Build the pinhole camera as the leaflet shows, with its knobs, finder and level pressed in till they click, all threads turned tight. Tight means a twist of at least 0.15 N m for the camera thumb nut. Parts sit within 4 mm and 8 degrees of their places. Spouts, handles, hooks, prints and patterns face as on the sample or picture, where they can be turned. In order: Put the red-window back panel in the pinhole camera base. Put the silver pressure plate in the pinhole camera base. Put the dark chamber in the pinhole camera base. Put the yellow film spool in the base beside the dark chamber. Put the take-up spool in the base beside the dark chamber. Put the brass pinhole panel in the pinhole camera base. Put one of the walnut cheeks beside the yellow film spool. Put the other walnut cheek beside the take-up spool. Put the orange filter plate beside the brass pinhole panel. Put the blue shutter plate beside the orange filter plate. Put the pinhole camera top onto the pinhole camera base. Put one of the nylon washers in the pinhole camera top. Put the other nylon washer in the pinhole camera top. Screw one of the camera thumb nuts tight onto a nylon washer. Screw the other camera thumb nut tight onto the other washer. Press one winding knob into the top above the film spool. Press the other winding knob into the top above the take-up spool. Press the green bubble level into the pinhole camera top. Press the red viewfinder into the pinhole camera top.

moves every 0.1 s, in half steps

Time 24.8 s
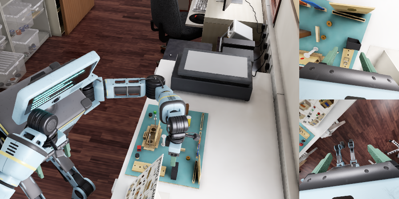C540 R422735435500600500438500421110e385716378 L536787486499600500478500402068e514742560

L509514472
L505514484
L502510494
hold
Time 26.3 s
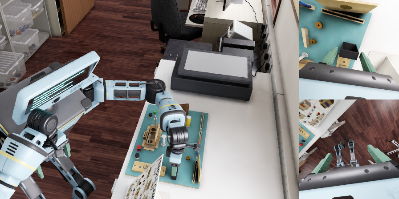C540 R422735435500600500438500421110e385716378 L537799483500600499479499402068e514746557

L500502500
L500500500500502500478
hold
L500500500500500500500
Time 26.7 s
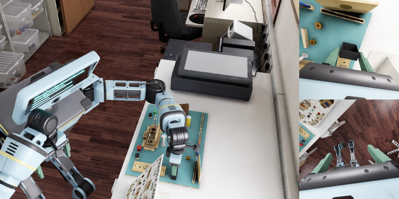C540 R422735435500600500438500421110e385716378 L537800483500600499478499402059e514746557

hold
hold
L500500500500500500493
L500500500500500500504
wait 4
L500486500
L498472504
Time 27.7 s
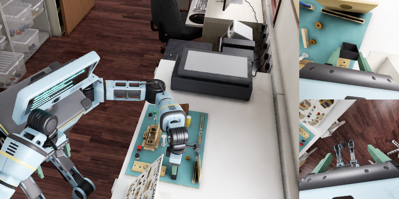C540 R422735435500600500438500421110e385716378 L537799483500600499479499402051e514746557

L493460518
L486456533
L479452549
L473452563
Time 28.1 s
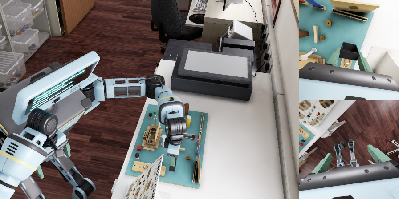C540 R422735435500600500438500421110e385716378 L535789490500600499479499402051e513742564

L466452574
L464454578
L464458582
L464460584
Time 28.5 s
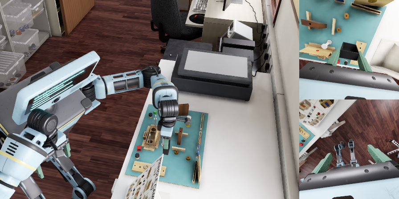C540 R422735435500600500438500421110e385716378 L527779507500600499479499402051e509740581

L464464584
L461470586
L461476588
L463482586
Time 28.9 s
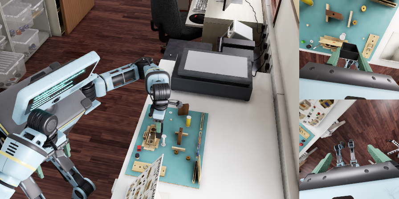C540 R422735435500600500438500421110e385716378 L519773526501600499479499402051e500738598

L466492578
L468504570
L475520555
L482538541
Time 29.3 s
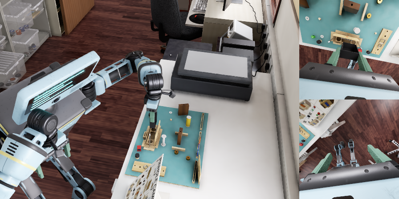C540 R422735435500600500438500421110e385716378 L512773541501600499479499402051e488739611

L491554522
L498562508
L500562502
L500554500
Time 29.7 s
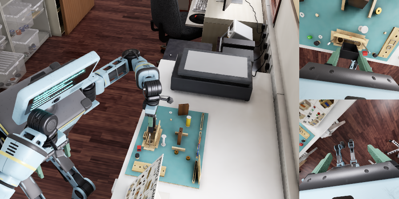C540 R422735435500600500438500421110e385716378 L511786544500600500479500402051e483739615

L500544498
L500534498
L504520498
L506510498
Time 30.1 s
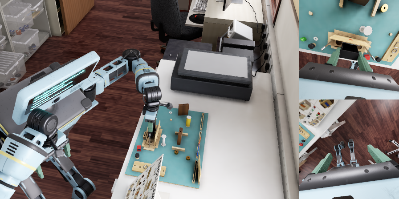C540 R422735435500600500438500421110e385716378 L511794543500600500479500402051e483740615

hold
hold
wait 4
L500502500
L502506500
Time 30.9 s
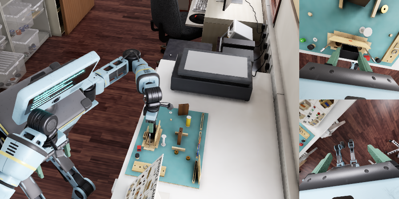C540 R422735435500600500438500421110e385716378 L512794543500600500479500402051e483740615

L500508500
L500508500
L500508500
L500508500
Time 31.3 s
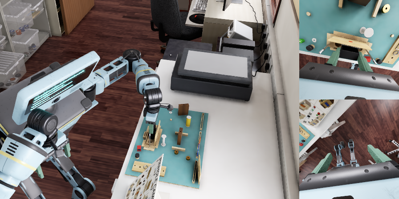C540 R422735435500600500438500421110e385716378 L512796543500600500479500402051e483740615

L500510500
L500500500
hold
hold
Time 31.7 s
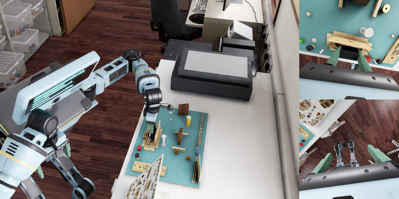C540 R422735435500600500438500421110e385716378 L512796543500600500479500402051e483740615

L500500498
hold
hold
hold
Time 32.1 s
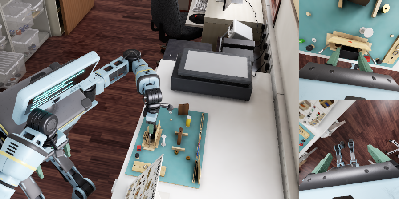C540 R422735435500600500438500421110e385716378 L512796543500600500479500402051e484740615

L498500500
hold
L498500500
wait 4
L500500502
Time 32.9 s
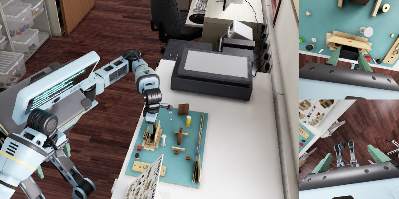C540 R422735435500600500438500421110e385716378 L512796543500600500479500402051e483740615

hold
hold
hold
L502500500
L504502500
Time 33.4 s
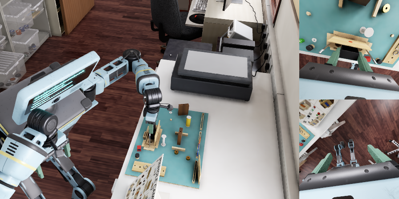C540 R422735435500600500438500421110e385716378 L512796543500600500479500402051e483740615

hold
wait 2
L500502500
L500506500
L500510500
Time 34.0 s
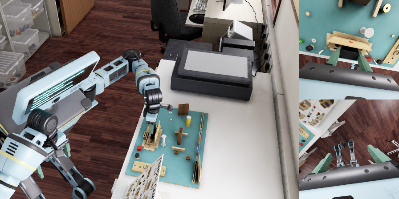C540 R422735435500600500438500421110e385716378 L512797543500600500479500402051e483740615

L500510500
L500508500
hold
hold
L500500500
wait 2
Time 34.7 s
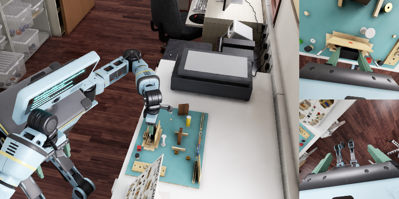C540 R422735435500600500438500421110e385716378 L512798543500600500479500402051e483740615

hold
L500500500500500500510
L500500500500500500507
hold
hold
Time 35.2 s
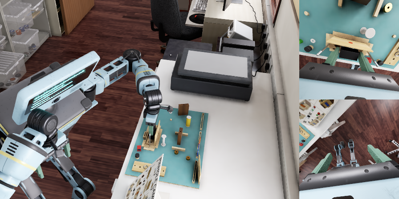C540 R422735435500600500438500421110e385716378 L512798543500600500479500402058e483740615

L500494500
L500476500
L504458502
L512446507500494500500
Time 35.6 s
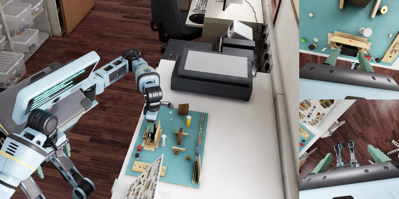C540 R422735435500600500438500421110e385716378 L512792544501600500479500402058e483740615

L527444511500486500481
L549452523500474500500
L570468532500462500500
L586482539502452500500
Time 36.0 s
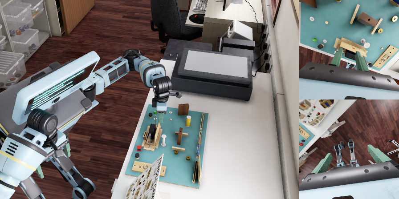C540 R422735435500600500438500421110e385716378 L524783549500600499502499400039e484739615

L594494541502448500500
L596504543500448500500
L592510543500450500500
L584514540500452498500
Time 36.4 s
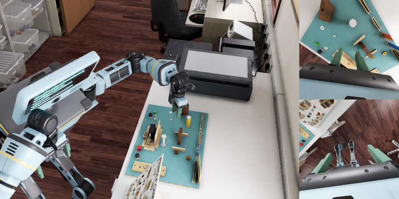C540 R422735435500600500438500421110e385716378 L544783559499600499539500408039e488740611

L574518534502458498500
L565520529502466498500
L553520523500472498500
L541520518500478498500
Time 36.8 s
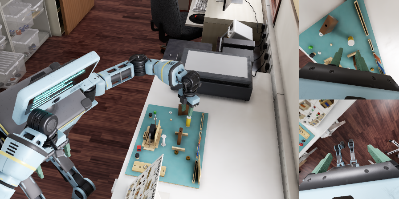C540 R422735435500600500438500421110e385716378 L557787565500600499561500421039e493742606

L529518514500484498500
L516516507500490500500
L508512502
hold
